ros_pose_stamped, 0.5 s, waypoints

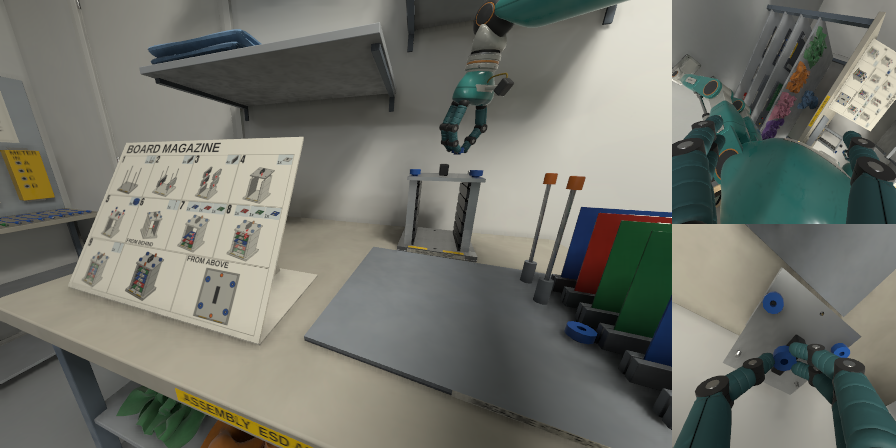R 356 -679 262, 16 -10 -98, 49 87 -1, 16, tips 0 -18 145, 12 14 146, -12 15 146. L 94 362 85, 40 -71 -58, 61 -27 75, 126, tips 0 75 145, 12 -74 147, -12 -74 147. Base. Head -46 16. Camera 173 -67 231, 67 -69 -28, -72 -70 0
right_pose: {position: {x: 0.3556, y: -0.6792, z: 0.2622}, orientation: {x: 0.249, y: 0.964, z: -0.027, w: 0.091}}
right_gripper: {position: 0.0155}
right_thumb: {thumb_x: 0.0000, thumb_y: -0.0183, thumb_z: 0.1450}
right_index: {index_x: 0.0115, index_y: 0.0136, index_z: 0.1458}
right_middle: {middle_x: -0.0115, middle_y: 0.0151, middle_z: 0.1458}
left_pose: {position: {x: 0.0942, y: 0.3625, z: 0.0852}, orientation: {x: 0.797, y: 0.394, z: 0.023, w: 0.457}}
left_gripper: {position: 0.1261}
left_thumb: {thumb_x: 0.0000, thumb_y: 0.0751, thumb_z: 0.1454}
left_index: {index_x: 0.0115, index_y: -0.0740, index_z: 0.1465}
left_middle: {middle_x: -0.0115, middle_y: -0.0741, middle_z: 0.1465}
base: {forward: 0.0000, left: 0.0000, turn_left: 0.000}
head: {pan: -0.801, tilt: 0.280}

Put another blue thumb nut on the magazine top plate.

right_pose: {position: {x: 0.3472, y: -0.7654, z: 0.2405}, orientation: {x: 0.241, y: 0.966, z: -0.031, w: 0.092}}
right_gripper: {position: 0.0009}
right_thumb: {thumb_x: 0.0000, thumb_y: -0.0013, thumb_z: 0.1380}
right_index: {index_x: 0.0115, index_y: 0.0013, index_z: 0.1409}
right_middle: {middle_x: -0.0115, middle_y: 0.0010, middle_z: 0.1401}
left_pose: {position: {x: 0.0943, y: 0.3624, z: 0.0850}, orientation: {x: 0.797, y: 0.394, z: 0.023, w: 0.457}}
base: {forward: -0.0001, left: 0.0000, turn_left: 0.000}
